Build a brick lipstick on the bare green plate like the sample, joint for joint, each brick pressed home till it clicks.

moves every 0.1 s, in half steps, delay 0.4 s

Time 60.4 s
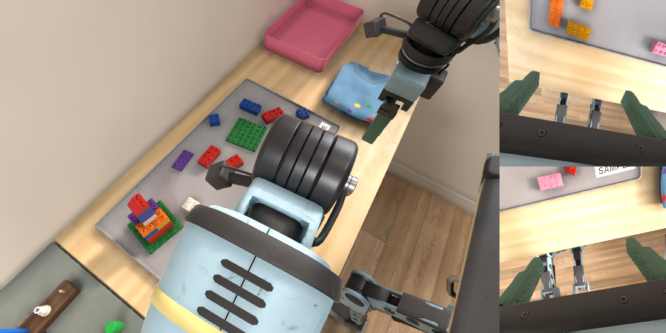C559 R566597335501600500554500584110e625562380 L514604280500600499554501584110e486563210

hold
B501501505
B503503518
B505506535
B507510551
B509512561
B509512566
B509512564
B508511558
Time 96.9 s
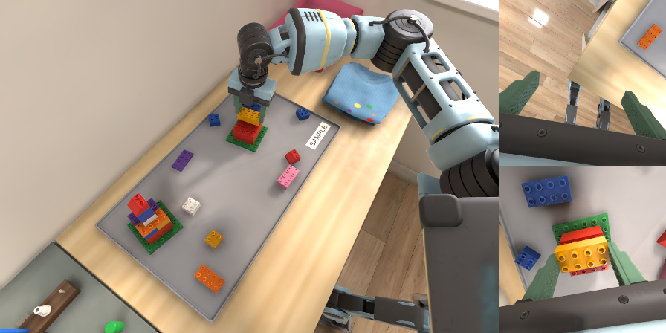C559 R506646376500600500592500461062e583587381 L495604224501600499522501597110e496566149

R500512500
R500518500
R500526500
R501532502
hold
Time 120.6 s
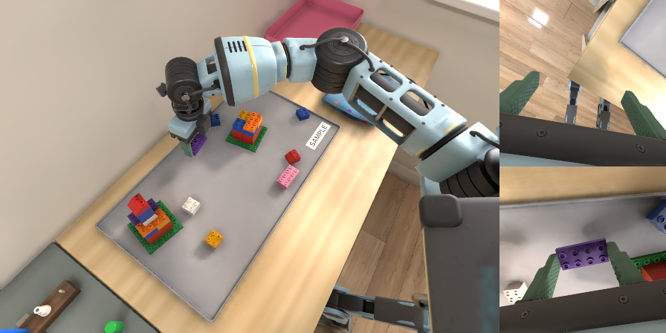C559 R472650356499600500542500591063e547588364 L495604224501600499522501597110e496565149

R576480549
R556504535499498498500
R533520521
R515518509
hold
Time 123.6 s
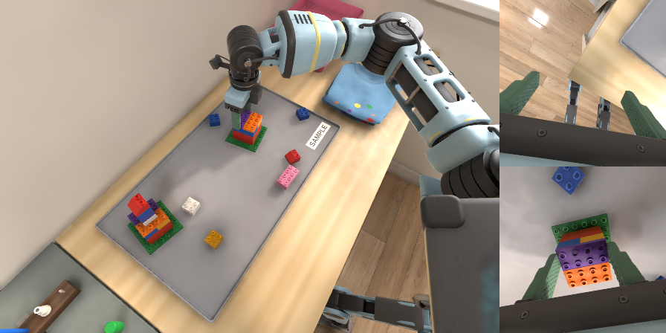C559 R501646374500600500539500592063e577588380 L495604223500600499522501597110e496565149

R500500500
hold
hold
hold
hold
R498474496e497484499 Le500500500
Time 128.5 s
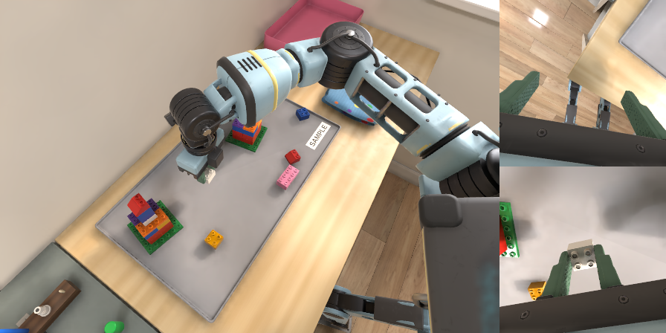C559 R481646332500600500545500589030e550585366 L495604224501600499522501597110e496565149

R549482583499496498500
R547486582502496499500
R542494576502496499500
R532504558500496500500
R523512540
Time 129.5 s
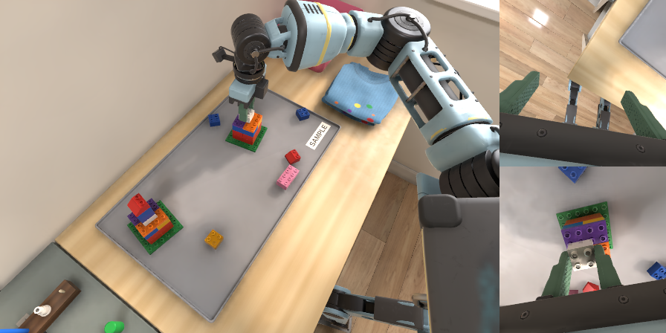C559 R503638371500600500539500592030e580585381 L495604224501600499522501597110e496566149

R500504500
R500510500
R500510500
R500508500
R500508500
R500510500
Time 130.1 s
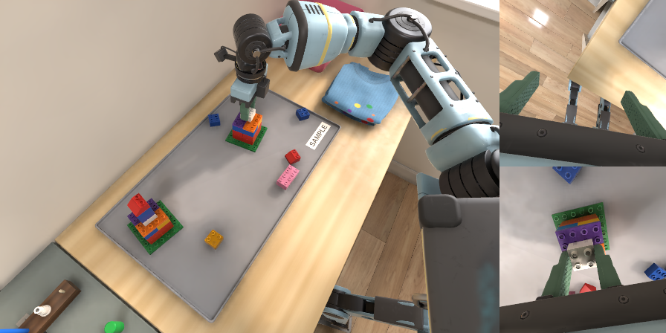C559 R504639373500600500539500592030e581586381 L495604224501600499522501597110e496566149

R500512500
R500518500
R500524500
R500526500
hold
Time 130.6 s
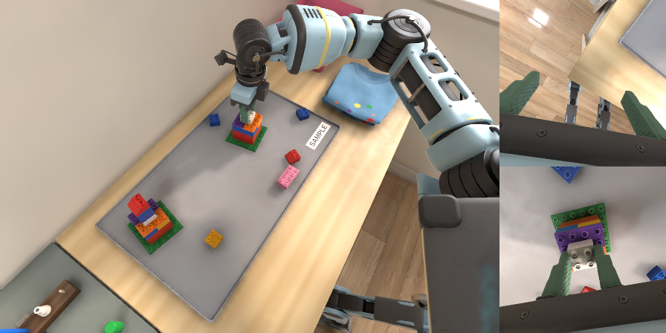C559 R504641373500600500539500592030e581586381 L495604224501600499522501597110e496566149

hold
hold
R500512500
R500502500499500498512
R500500500
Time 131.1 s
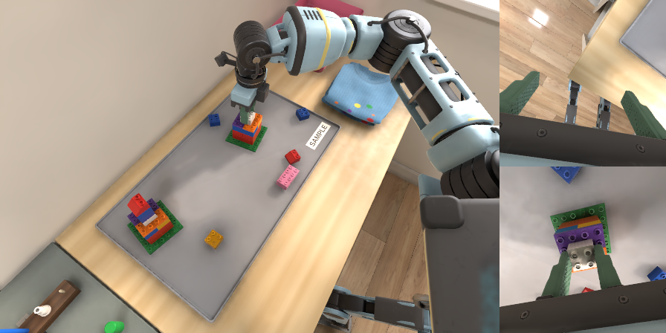C559 R504642373499600500539500592030e581587381 L495604223500600499522501597110e496566149

hold
hold
hold
hold
R496474502500510500500e498484496
R489450505500522500503
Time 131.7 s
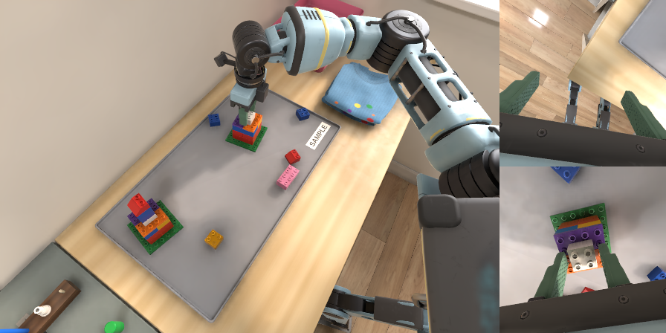C559 R504642373500600500539500592042e581587381 L495604224501600499522501597110e496566149

R463450515500534500500
R437474526500544500500
R424516531500550500500
R427552532500550500500
R437570530500550500500
R445574525503548501500
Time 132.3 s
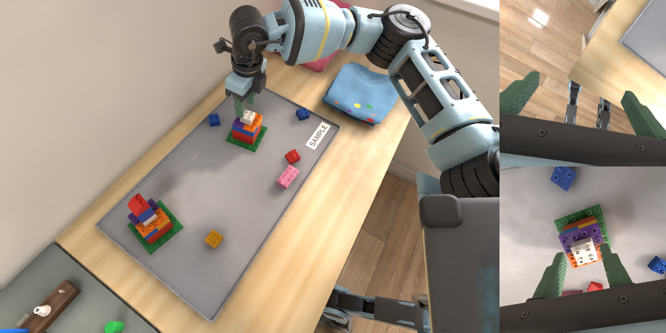C559 R501634374500600500552500585045e577583380 L495604224500600499522501597110e496565149

R462566518503540501500
R480552510501530502500
R493530505501516502500
hold
hold
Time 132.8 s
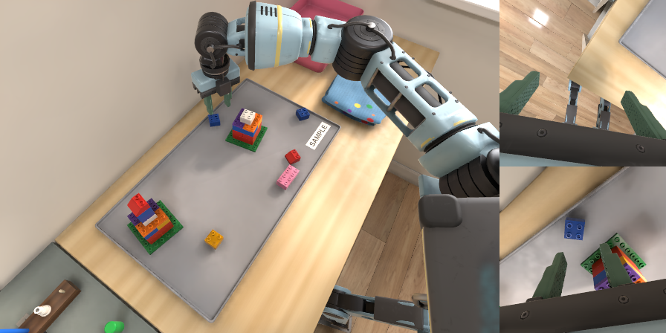C559 R484644381501600499582500557045e559587372 L495604224501600499522501597110e496565149

hold
R498504501500510500500
R497508503500520500500
R497512503500524500500
R496512502500522500500
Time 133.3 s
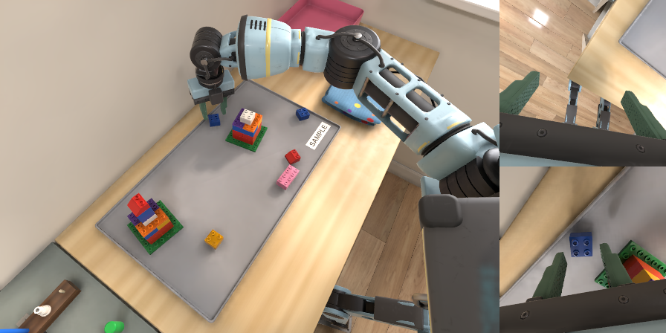C559 R480653383500600500591500541045e556590371 L495604224501600499522501597110e496565149

R498516501500514500500
R500520500
R501520502e499500498
R501516502
R500508500
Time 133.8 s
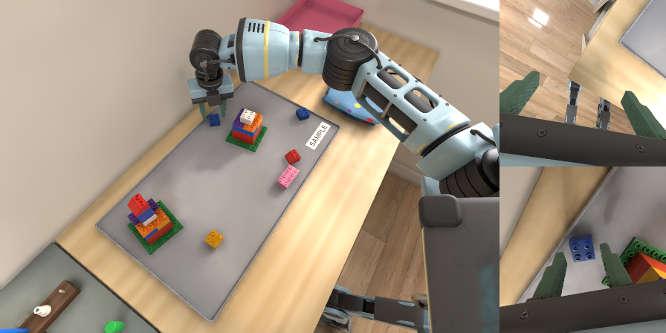C559 R479655384500600500597500526045e555591370 L495604224501600499522501597110e496565149

hold
hold
R500500500500500500475
hold
R500502500
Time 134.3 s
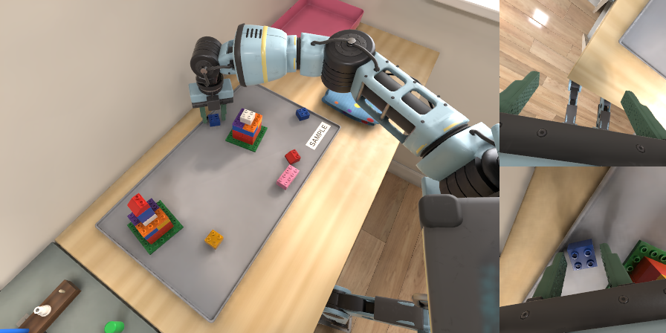C559 R479659384500600500597500524045e554592370 L495604224501600499522501597110e496565149

hold
hold
hold
R500478500
R502454499500502500500
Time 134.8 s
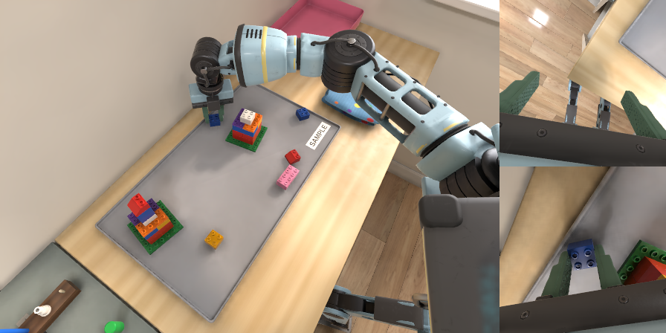C559 R479660384500600500597500524031e554592370 L495604224501600499522501597110e496565149

R509430496500514500500
R517418493500530500500
R527416487500540500500
R538424482500546500500
R553436476500550500500
R566452471498550501500
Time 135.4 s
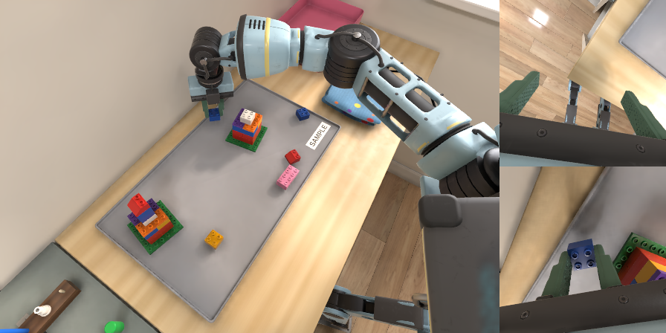C559 R480653384500600500597500522030e556589371 L495604224501600499522501597110e496565149

R571474468497544499500
R570492469499536498500e567496520
R553510476499520498500e549502514
R534520484
R515516494
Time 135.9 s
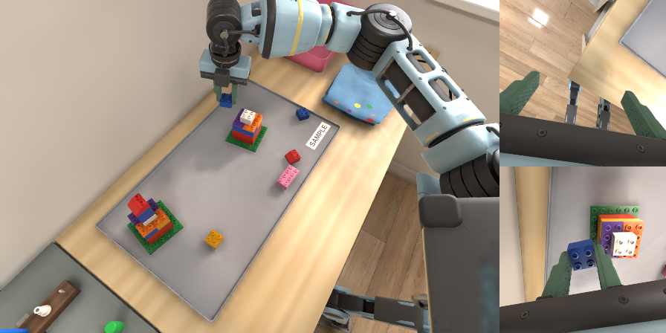C559 R492632378499600501597501477030e569582377 L495604224501600499522501597110e496565149

R504506498500500500500
hold
hold
R500504500
R500510500
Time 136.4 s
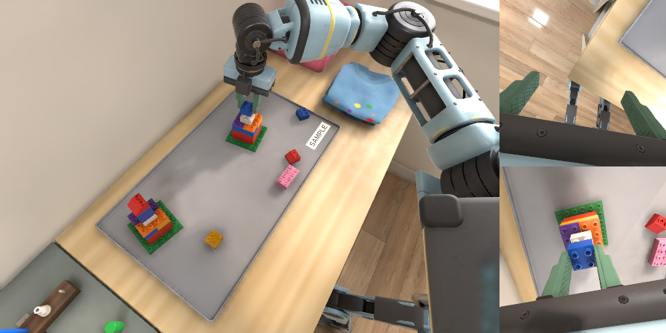C559 R504634373500600500592500462030e581583380 L495604224501600499522501597110e496565149

R500510500
R500508500
R500508500
R500510500
R500512500
